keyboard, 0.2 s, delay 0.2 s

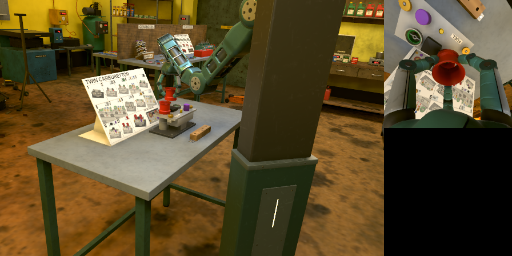R -75 350 1398, 0 100 -1, -37 -1 -93, 45, tips 0 -30 152, 28 16 152, -27 15 152. Base. Camera 545, 2 35 94, 100 -7 0

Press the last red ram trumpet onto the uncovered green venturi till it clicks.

> d9 f22 w36 e3 x15
